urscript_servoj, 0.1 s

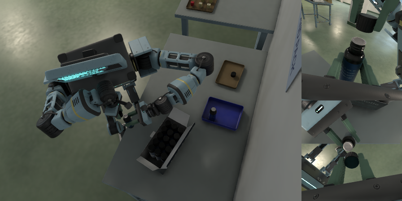R joints 149 6 -72 91 117 -108 -150, 390 31 1083, 0 0 -100, 89 -46 0, 29. L joints 134 59 -96 128 -25 30 -65, 398 49 1002, -8 -96 -27, -100 9 -1, 36. Torso joints 298. Base. Camera 990 154 2136, -50 3 -86, 31 94 -14
servoj([2.6056, 0.1064, -1.2642, 1.5898, 2.0419, -1.8820, -2.6113]) # right
rq_move(187) # right
servoj([2.3358, 1.0349, -1.6810, 2.2359, -0.4325, 0.5204, -1.1279]) # left
rq_move(173) # left
set_torso([0.298])
set_base([0.000, 0.000, 0.0000])

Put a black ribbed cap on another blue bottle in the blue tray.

servoj([2.6041, 0.1009, -1.2658, 1.5852, 2.0386, -1.8805, -2.6119]) # right
rq_move(197) # right
servoj([2.3359, 1.0358, -1.6802, 2.2359, -0.4313, 0.5210, -1.1281]) # left
rq_move(180) # left
